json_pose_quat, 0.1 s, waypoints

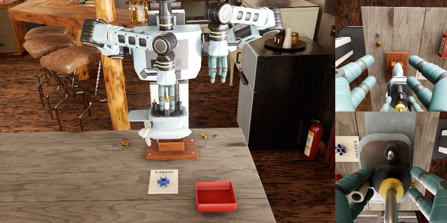R 459 3 221, 0 0 -100, -100 1 0, 56, tips 19 -36 131, 19 36 131, -19 36 131, -19 -36 131. L 429 184 309, 0 0 -100, 100 -1 0, 50, tips 19 33 131, 19 -33 131, -19 -33 131, -19 33 131. Base. Camera 1439 31 714, -88 -3 -48, -1 100 -4
{"right": {"position": [0.459, 0.003, 0.221], "rotation": [0.003, 0.704, -0.711, 0.000], "gripper": 0.056, "thumb": [0.019, -0.036, 0.131], "index": [0.019, 0.036, 0.131], "middle": [-0.019, 0.036, 0.131], "ring": [-0.019, -0.036, 0.131]}, "left": {"position": [0.429, 0.184, 0.309], "rotation": [0.001, -0.710, -0.704, 0.000], "gripper": 0.050, "thumb": [0.019, 0.033, 0.131], "index": [0.019, -0.033, 0.131], "middle": [-0.019, -0.033, 0.131], "ring": [-0.019, 0.033, 0.131]}, "base": [0.000, 0.000, 0.000]}

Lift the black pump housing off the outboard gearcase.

{"right": {"position": [0.459, 0.002, 0.208], "rotation": [0.001, 0.704, -0.710, 0.000], "gripper": 0.057, "index": [0.019, 0.037, 0.131]}, "left": {"position": [0.431, 0.182, 0.315], "rotation": [0.002, -0.710, -0.704, -0.002], "thumb": [0.019, 0.034, 0.131], "index": [0.019, -0.034, 0.131]}}
